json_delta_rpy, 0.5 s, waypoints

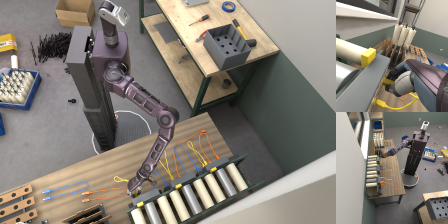R 184 -613 910, 13 -40 -91, -94 -34 1, 10, tips 12 29 104, 20 51 106, 6 52 105, -8 36 47, -18 35 43. Base. Camera 244 -850 2232, 7 48 -87, 100 0 8

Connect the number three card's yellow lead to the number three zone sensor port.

{"arm": {"position": {"x": -2.7, "y": 14.8, "z": 19.4}, "rotation": {"roll": 0.1, "pitch": -0.2, "yaw": 3.3}, "grip": 0.29, "thumb": {"thumb_x": 0.6, "thumb_y": -6.3, "thumb_z": 0.0}, "index": {"index_x": -0.3, "index_y": 6.3, "index_z": -0.3}, "middle": {"middle_x": -1.0, "middle_y": 6.7, "middle_z": -0.2}, "ring": {"ring_x": 0.0, "ring_y": -1.5, "ring_z": 4.8}, "little": {"little_x": 0.0, "little_y": -1.7, "little_z": 3.7}}, "base": {"forward": 0.1, "left": -0.1, "turn_left": 0.0}}
